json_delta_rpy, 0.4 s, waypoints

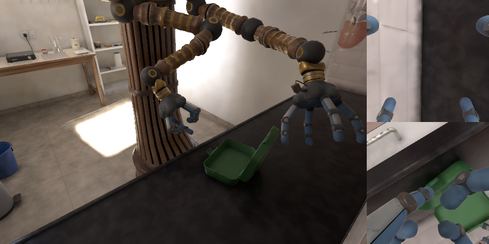R 622 -253 87, 60 25 -76, 70 29 65, 15, tips 0 0 179, 34 0 132, 0 34 132, -34 0 132. L 1037 -79 195, 51 -41 -75, -74 -66 -14, 184, tips 0 101 179, 102 0 179, 0 -102 179, -102 0 179. Camera 1171 -710 560, -68 52 -51, 62 79 -2

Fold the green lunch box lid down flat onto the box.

{"right": {"position": {"x": -0.3, "y": 0.0, "z": 0.1}, "thumb": {"thumb_x": 0.0, "thumb_y": 0.7, "thumb_z": 0.1}, "index": {"index_x": -0.1, "index_y": 0.1, "index_z": 0.0}, "middle": {"middle_x": -0.1, "middle_y": -0.3, "middle_z": 0.5}, "ring": {"ring_x": 0.1, "ring_y": 0.0, "ring_z": 0.0}}, "left": {"position": {"x": -14.1, "y": -6.1, "z": -20.5}, "rotation": {"roll": 0.3, "pitch": -0.4, "yaw": -0.3}, "grip": 0.92, "thumb": {"thumb_x": 0.0, "thumb_y": -2.5, "thumb_z": 0.5}, "index": {"index_x": -3.5, "index_y": 0.0, "index_z": 0.5}, "middle": {"middle_x": 0.0, "middle_y": 3.5, "middle_z": 0.5}, "ring": {"ring_x": 3.5, "ring_y": 0.0, "ring_z": 0.5}}}
